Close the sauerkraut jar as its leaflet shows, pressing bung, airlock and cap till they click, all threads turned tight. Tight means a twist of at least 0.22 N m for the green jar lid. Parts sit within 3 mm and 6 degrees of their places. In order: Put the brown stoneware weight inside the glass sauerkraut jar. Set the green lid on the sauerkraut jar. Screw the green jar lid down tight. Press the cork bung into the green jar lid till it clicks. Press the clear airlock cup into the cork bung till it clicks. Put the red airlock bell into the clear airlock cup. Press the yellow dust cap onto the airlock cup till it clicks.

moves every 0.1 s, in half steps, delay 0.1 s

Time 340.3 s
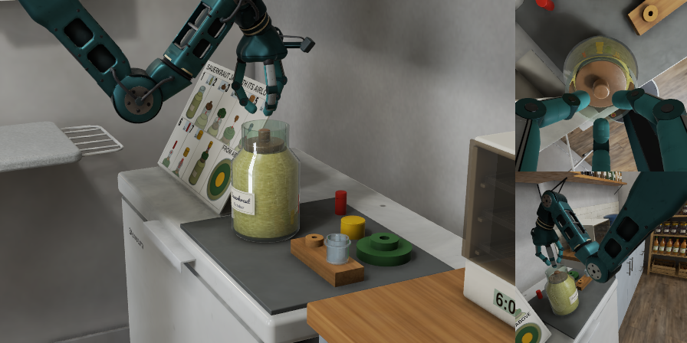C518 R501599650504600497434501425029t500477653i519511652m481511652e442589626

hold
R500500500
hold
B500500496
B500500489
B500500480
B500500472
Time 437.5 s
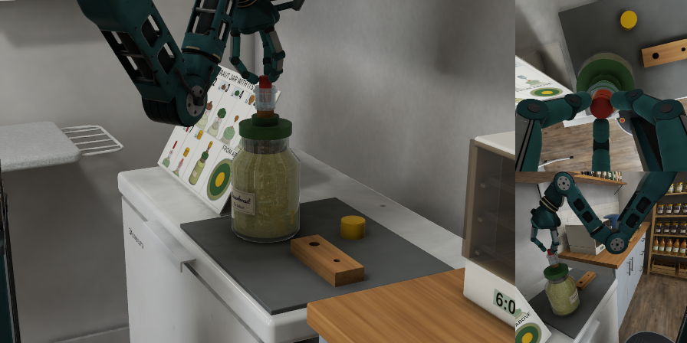C518 R502583650519598510470516406026t500479652i518511652m481511652e464582594

R551472473502508507500t500483500i515509500m485509500
R570492466502510509500m489506500
R579524470502512507500
R577550478503514505500
R566570485503512503500
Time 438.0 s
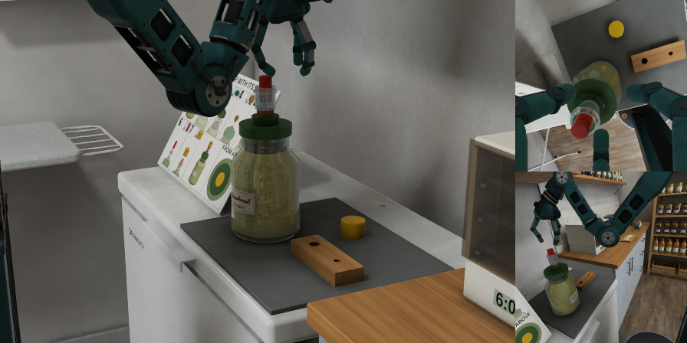C518 R516579643514599510462515409062t500460652i534520652m466520652e474578593

R560580492504512501500
R555586497502512501500
R550590499502512501500
R548594501504512499500
R546594500504510499500
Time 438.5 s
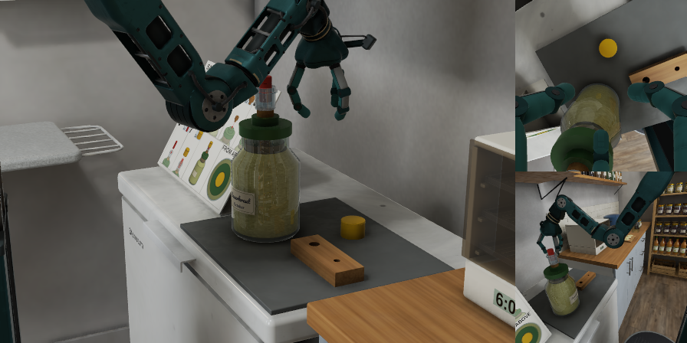C518 R532601641512599511451515414064t500460652i535520652m465520652e474582584

R541594503504510499500
R536596504503512497500
R530598504503512497500
R523600506505512495500
R516594509504512495500
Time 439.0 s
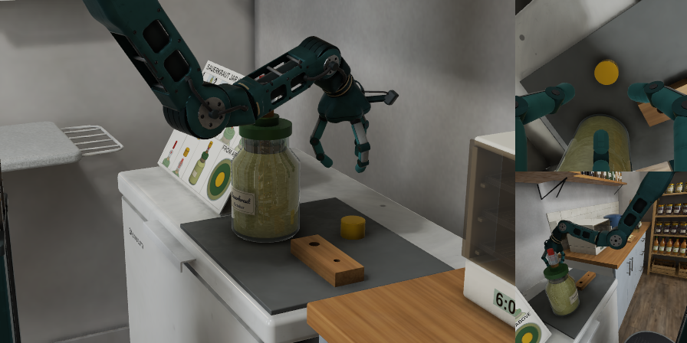C518 R543627641513598512442518421064t500460652i535520652m465520652e473584581

R509586507504510495500
R503562505504506495500
R499540502
R499518502501502498500
hold
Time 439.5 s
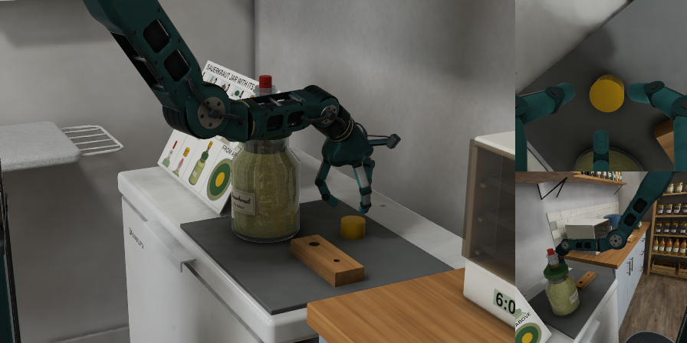C518 R546647642517598514437522426064t500460652i535520652m465520652e473584582

hold
R498508501
R498518501
R500528500
R500536500
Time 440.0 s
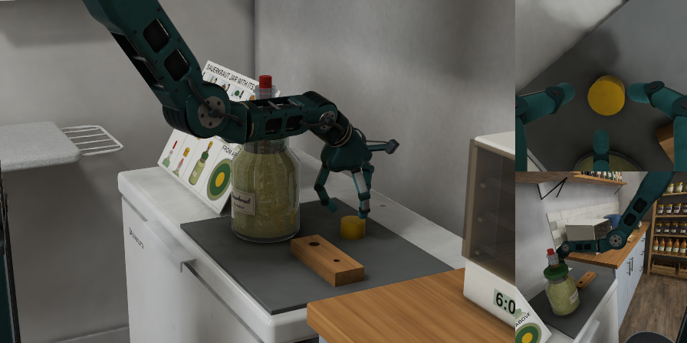C518 R546649643517597514436522426064t500460652i535520652m465520652e473584582

R500538500
R500534500
R500524500
R498516499
R500508500
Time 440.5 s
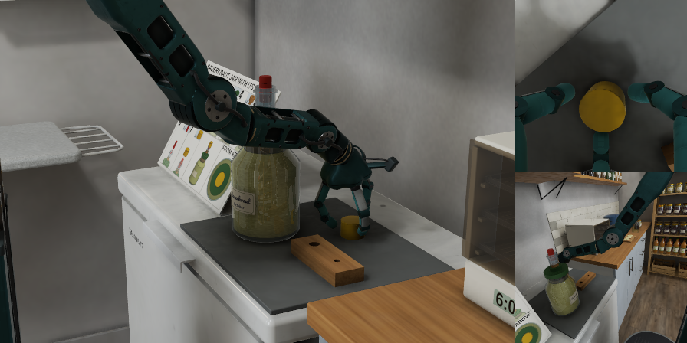C518 R546658643517598514436522426064t500460652i535520652m465520652e476581584

hold
R500500500
hold
Rt500503500i498499500m502499500
Rt500508500i493496500m507496500
Rt500511500i490494500m510495500
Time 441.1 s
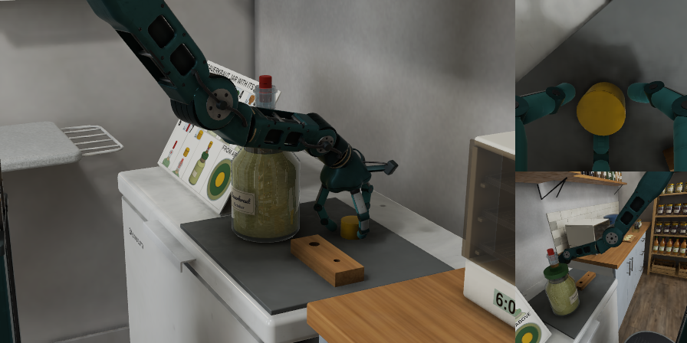C518 R546659643517597514436522426062t500461652i534520652m466520652e476581584

Rt500506498i492496498m508495498
Rt500501500i500500501m501500500
Rt500504499i496497499m505497499
Rt500515496i483490494m517490494
Rt500525490i471483485m529483485
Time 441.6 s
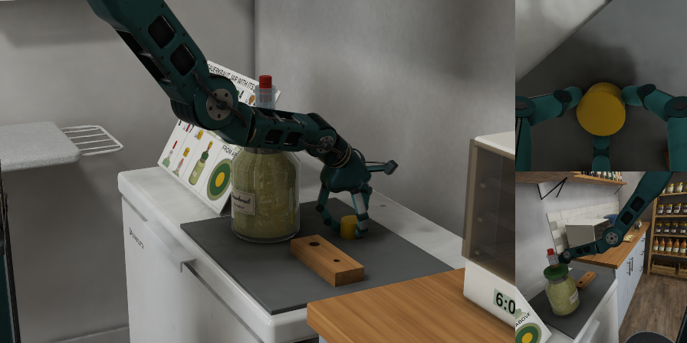C518 R546659643517597514436522426046t500469652i528516652m473516652e476581584

R500498500t500526488i468481481m532482481
R500492500t500524489i470483483m530483483
R501482498500498500500t500522490i472484485m527484485
R501462498499496502500t500521491i474485486m526485486
R501438498499492502500t500520492i475485487m525486487
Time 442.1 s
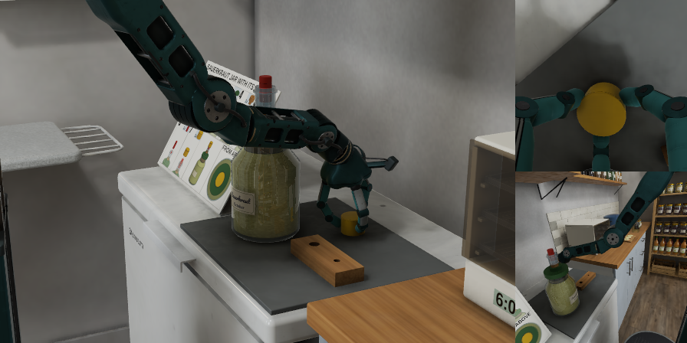C518 R546656643517598514437522425042t500472651i526515652m475515652e475582584

R501416498501488504500
R497404495501484504500t500519492
R492400498499482504500i475486488
R485400500499484504500i476486488m524486488
R479400500499484502500
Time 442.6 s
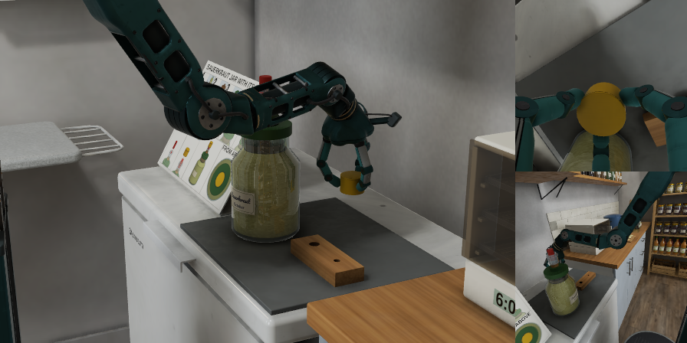C518 R544632642512598516447520418042t500472652i526515652m475515652e474584580

R473402501499484502500
R468402503499486502500
R465402507499486502500
R461406506499486502500
R459408507500486500500
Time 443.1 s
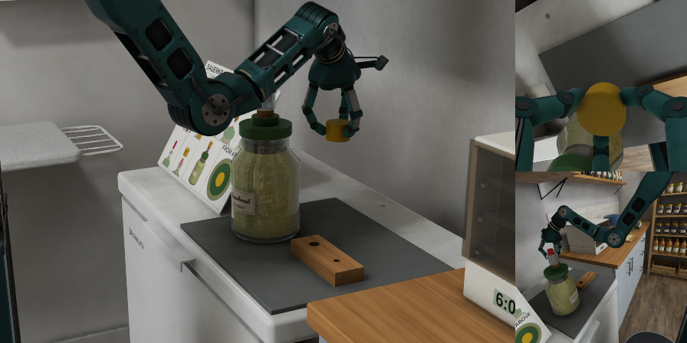C518 R536606643510598517458520411042t500472652i526515652m475515652e475583582

R454408510500486500500
R449410511500484500500
R445414512500484500500
R439420512500484500500
R429430515500484500500
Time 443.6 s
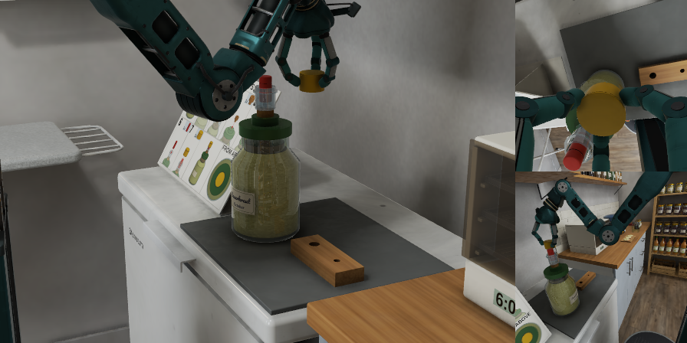C518 R522582645508598519471521406042t500472652i526515652m475515652e478578588

R424446518500482500500
R424472518501482498500
R433494517501484498500
R453510512500488500500
R476516506500492500500
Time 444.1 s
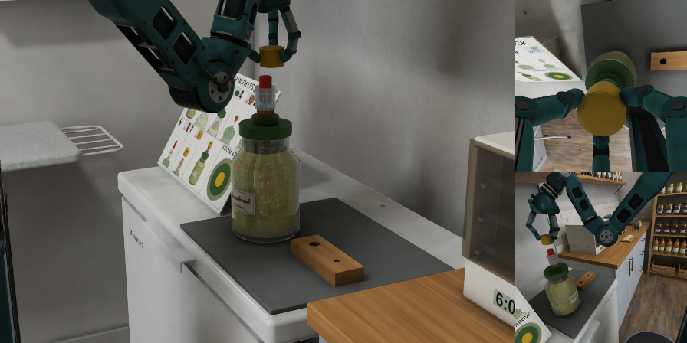C518 R503573649507598521486521403042t500472652i526515652m475515652e474577595

R493512502
R500504500
R500500500501500502500
R500500500
hold
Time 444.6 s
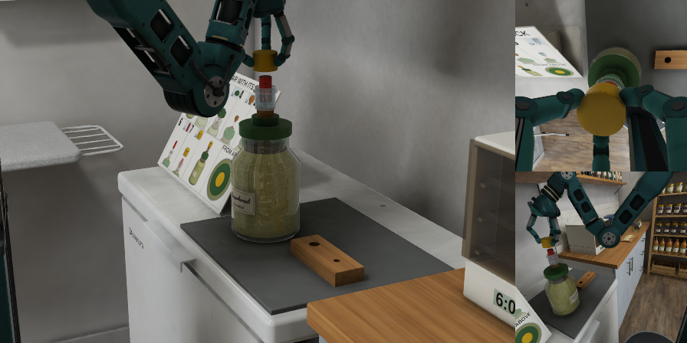C518 R501575650506598521489522403042t500472652i526515652m475515652e472578594

R500502500498500499500
R500508500496500499500
R499516502492500500500
R498524501
R498526501t500518492i476487488m525487487
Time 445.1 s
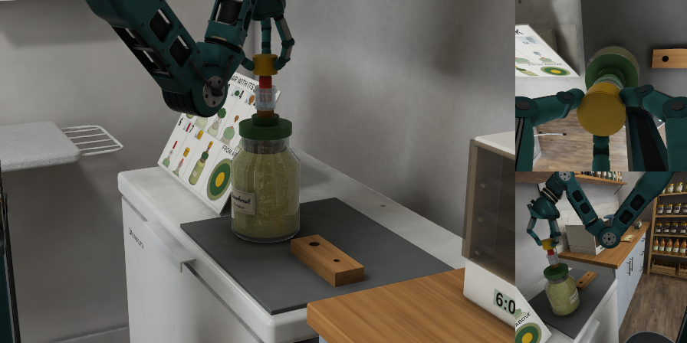C518 R501577650506598517489518402042t500472652i526515652m475515652e472578594

R500524500i476487488m525487487
R501520498i476487488m525487487
R501512498t500519492i475487488m525487487
Ri474486487m526486486
Rt500520492i474486487m527486486
